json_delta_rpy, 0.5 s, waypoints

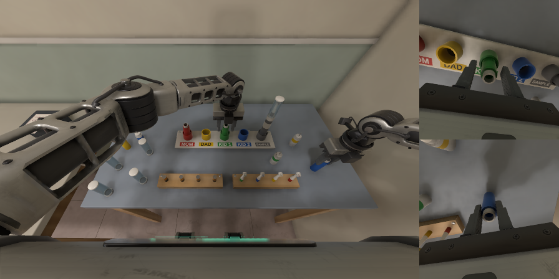R 349 -426 65, 0 1 -100, 0 -100 -1, 27. L 504 -69 74, 1 0 -100, 0 -100 0, 48. Base. Head 0 54. Camera 113 0 537, 58 0 -81, 0 -100 0

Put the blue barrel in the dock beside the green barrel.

{"right": {"position": {"x": 1.0, "y": 3.5, "z": 17.0}, "rotation": {"roll": 0.0, "pitch": 0.0, "yaw": -0.5}, "grip": 0.17}, "left": {"position": {"x": -8.6, "y": 1.4, "z": 13.1}, "rotation": {"roll": -0.1, "pitch": 0.1, "yaw": 0.0}}, "base": {"forward": -0.1, "left": -0.1, "turn_left": 0.0}}
